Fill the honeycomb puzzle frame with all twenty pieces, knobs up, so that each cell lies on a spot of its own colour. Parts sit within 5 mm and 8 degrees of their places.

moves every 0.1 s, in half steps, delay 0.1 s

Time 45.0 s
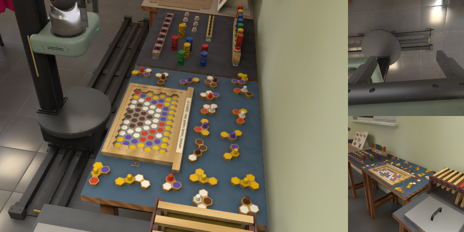C542 R434642535500600500486500401110e387560609

hold
B500497500
B500490500
B500480500
B500469500
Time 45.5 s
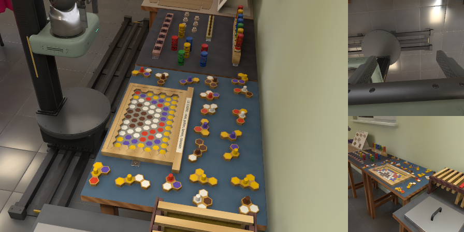C542 R433642531500600500486500401110e387560605

B499460499
B499453499
B500446500
B499441500
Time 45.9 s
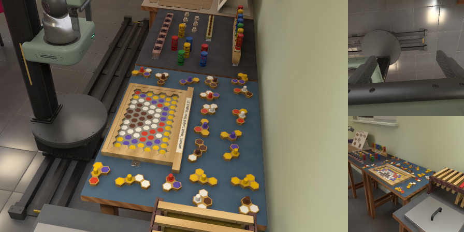C542 R430642514500600500486500401110e384560591

B499437499
B500434499
B500433499
B499434499
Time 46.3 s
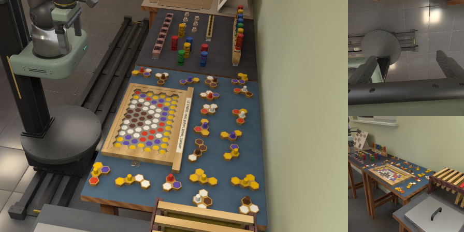C542 R426642481500600500486500401110e379560556

B499437500
B500441500
B500446499
B500452499
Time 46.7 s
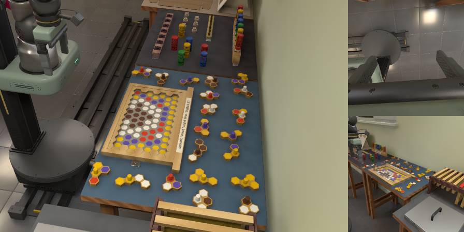C542 R422642455500600500486500401110e375560529

B499460500
B499469500
B500479500
B500488500
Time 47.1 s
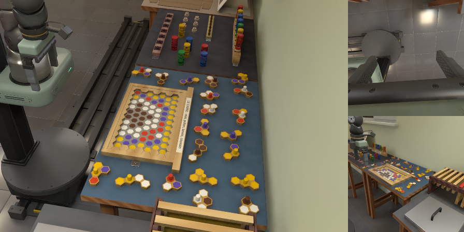C542 R419642440500600500486500401110e373560515

hold
hold
hold
hold
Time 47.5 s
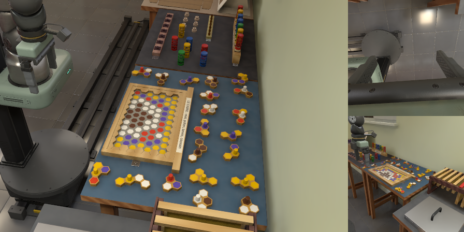C542 R419642440500600500486500401110e373560514

hold
R512500499500492500500
R533502499498480500500
R566506499497462503500
R592508497495444505500
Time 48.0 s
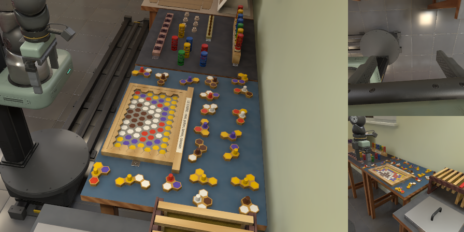C542 R424642439500600499497499400110e377560512

R608508497496436507500
R610508497496432507500
R612510496497432507500
R610508497497434507500
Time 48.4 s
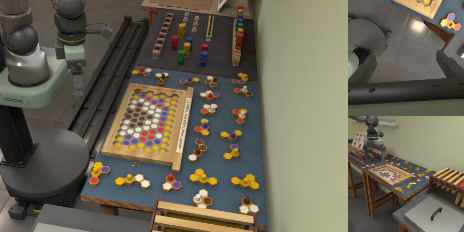C542 R448644439495600495545497411110e392563504

R604508498497438507500
R590508499497444507500
R561506498499462504500
R533502499500480500500
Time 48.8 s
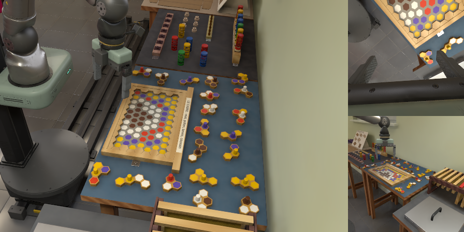C542 R469646439493599491580500439110e405568499

R514500499
R504500501500498500500
hold
hold
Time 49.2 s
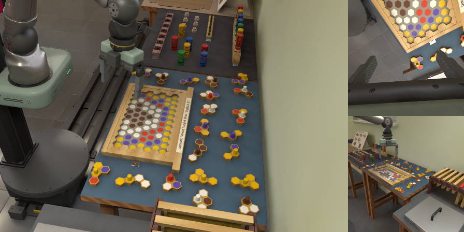C542 R472646438493599491583500444110e406568499

R508506490498496499460
R523514474493490497460
R546528450489478496460
R567538429486466495460
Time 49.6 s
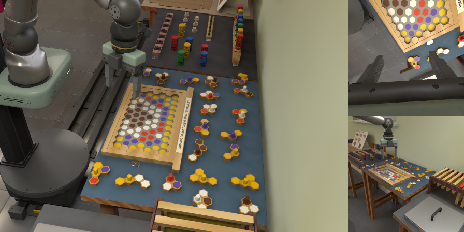C542 R476648435495599487586498449070e411571496

R577544416483460496467
R580546413481458496500
R583546415479458497500
R582548413477460499500
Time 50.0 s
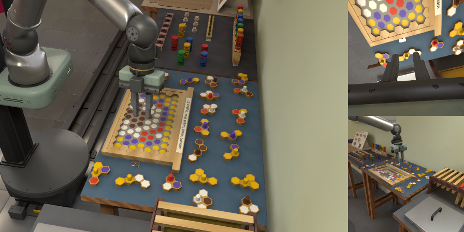C542 R493658417503597474597491478026e423582485

R583546415475460500500
R580546413476460502500
R580544413476462504500
R583546415474462504500
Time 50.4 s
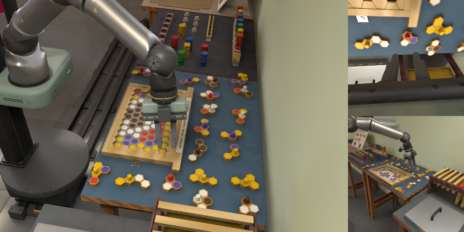C542 R511668398512591461599491510026e435599474

R575542419474464504500
R565536429476470504500
R546524452484480502500
R527512473490488502500
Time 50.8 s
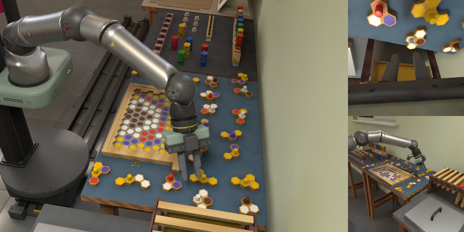C542 R526677382520584450594499534026e444619466

R511502487
hold
hold
hold
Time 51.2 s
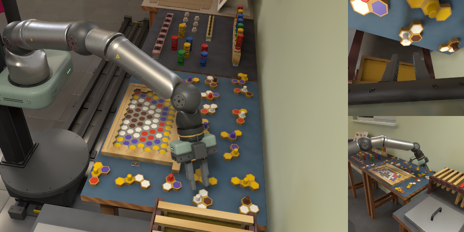C542 R528678380521583448593500538026e445622465

R501518498
R501534496
R503544495
R501538498
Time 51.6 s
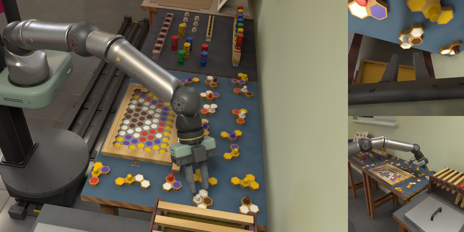C542 R529683379521583448593500538026e445625465

R502532500
R500524500
R500516500
R500510500
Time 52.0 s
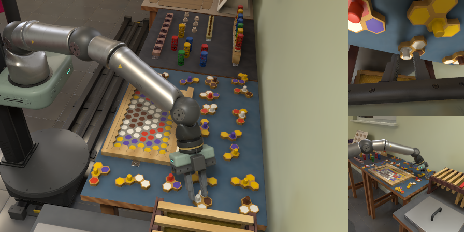C542 R529689379521583448593500538026e446627464

hold
hold
R500500500500500500474
hold
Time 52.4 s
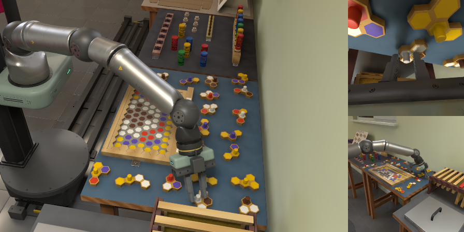C542 R529690379521583448593500538026e446627464

hold
hold
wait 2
R500482500
R499460502
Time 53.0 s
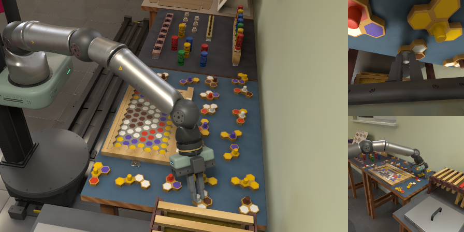C542 R529690379521583448593500538011e446627464

R495444514500506500500
R486442530502514500500
R473454562500528500500
R458470592500540500500
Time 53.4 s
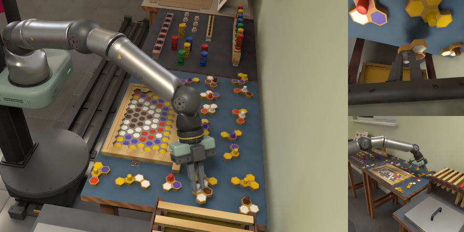C542 R527678384517583447595500530011e445614471

R450486608500548502500
R446496611500550502500
R448502613500550502500e509458592
R447500613500552502500
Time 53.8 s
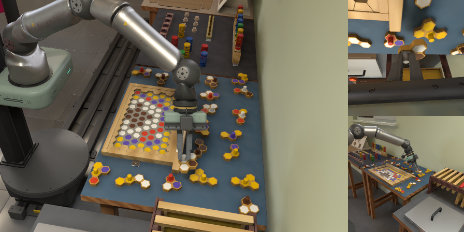C542 R517675404501583444600499500011e445602486

R449500615500552502500
R447502615500552502500
R449502617500550502500
R449502617500550502500
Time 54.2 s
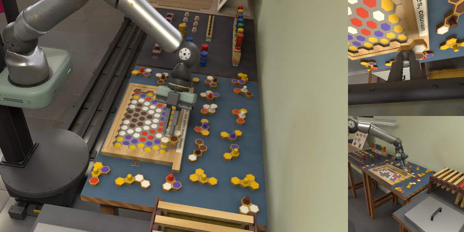C542 R504675432477583449591500458011e445594507

R450500619500552502500
R449502617502552501500
R450504619502550500500
R452506618500550502500
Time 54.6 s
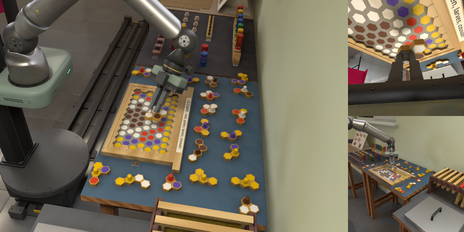C542 R494675455461583460572500431011e443591515

R456506611500548502500
R461508597500542502500
R473506568502528501500
R486506538502516500500e497498515
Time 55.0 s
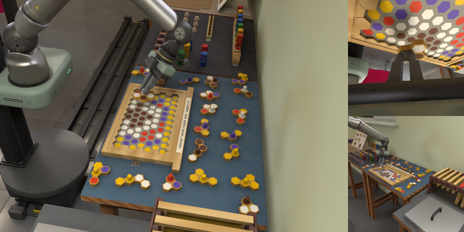C542 R484677478450583475544500410011e439587523

R493504516500508500500
hold
hold
hold
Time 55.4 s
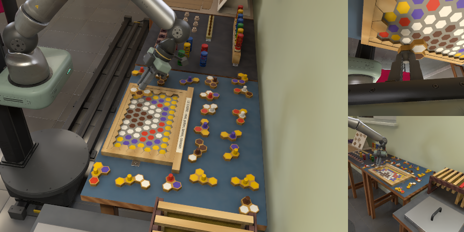C542 R482677483448583479537500407011e438586525

R501518498
R501534496502500500500
R501534498
R500526500
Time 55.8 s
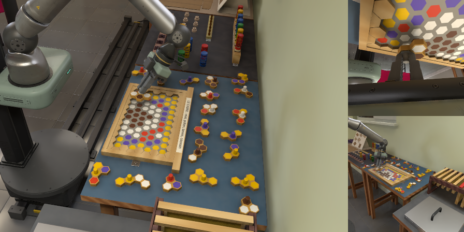C542 R482682483448583480537501407011e440588524

R500522500
R500518500
R500514500
R502512500
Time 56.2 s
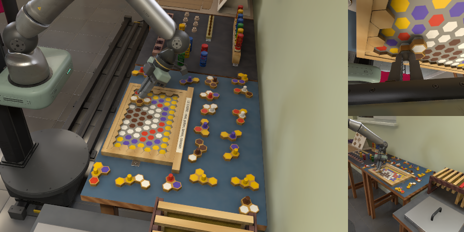C542 R482687483448583480537501407011e442590524

hold
R500502500
hold
hold
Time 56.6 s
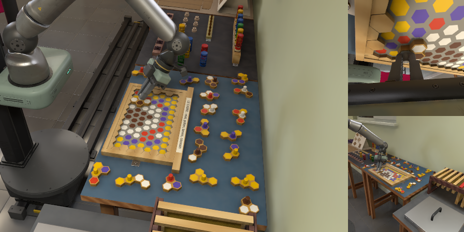C542 R482688483448583480537501407011e442591524

R500500500500500500515
hold
hold
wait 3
R500480500
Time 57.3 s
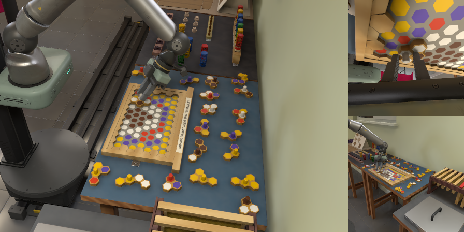C542 R482688483448583480537501407026e442591524

R502462501
R512460505503498497500
R528468514507494494500
R556478528514488489500
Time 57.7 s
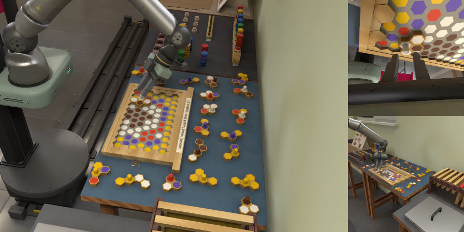C542 R484682483449584480538501407026e440588524

R584490542521482483500
R598500549522478480500
R600502550522476478500
R603504552521474477500
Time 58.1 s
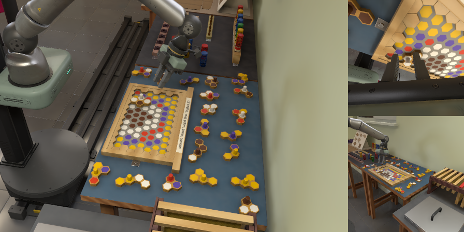C542 R503679493463592487552509415026e444592522

R603504552521474477500
R605504551521474477500
R604506549519474475500
R602510550516474474500
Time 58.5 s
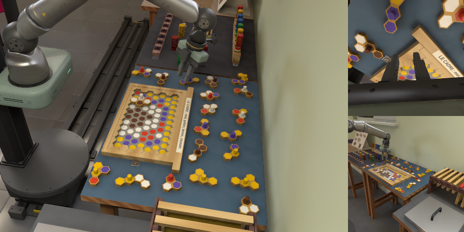C542 R523679503479598496568511427026e449598520

R603512552516474474500
R597516547514476474500
R586518541511478477500
R558516529507484484500
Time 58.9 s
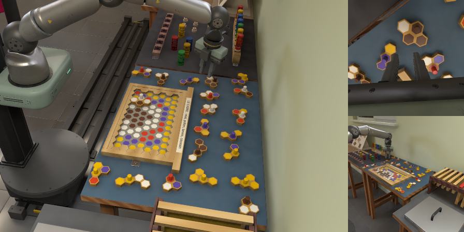C542 R545681514497600505582505443026e457610518

R532514515504492491500
R514506507
hold
R500500500500500498500
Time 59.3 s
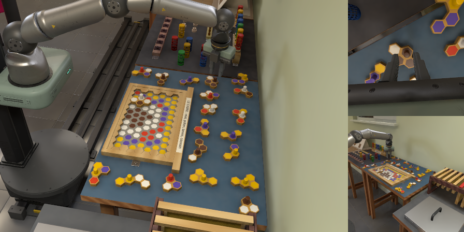C542 R553684519505599509586501449026e460618518

hold
hold
R500516498
R499528496
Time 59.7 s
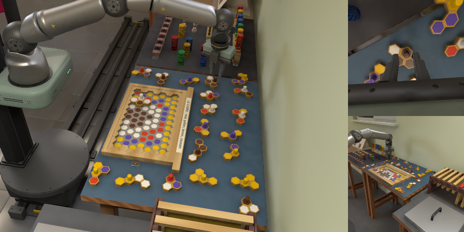C542 R553684519506599509586500449026e460617518

R500530498
R500524500
R500516500
R500508500
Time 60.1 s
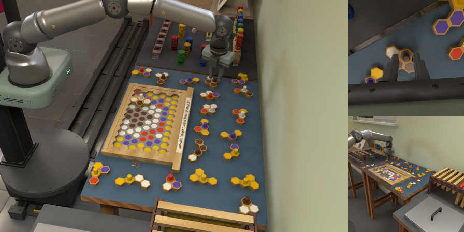C542 R553690518505599509586500449026e460618518

R500502500
hold
R500500500500500500474
hold
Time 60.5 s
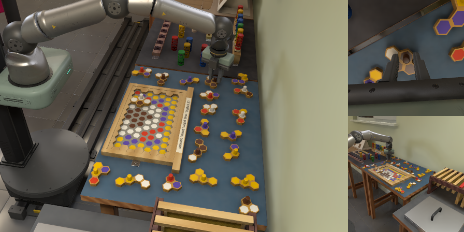C542 R553691518505599509586500449026e461618518

hold
hold
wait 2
R500482500
R500462498
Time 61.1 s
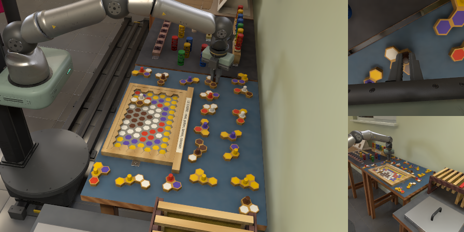C542 R553691518505599509586500449011e460618518

R489446490500504500500e487472505
R475442479500510500500
R445452459500520500500
R420470439500530500500
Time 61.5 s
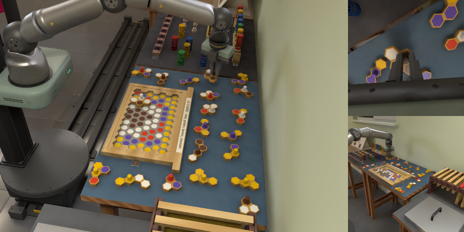C542 R550680516506599509584499446011e457611518

R407486427500536502500
R404496424500536502500
R402502424500536502500
R402500424498536500500
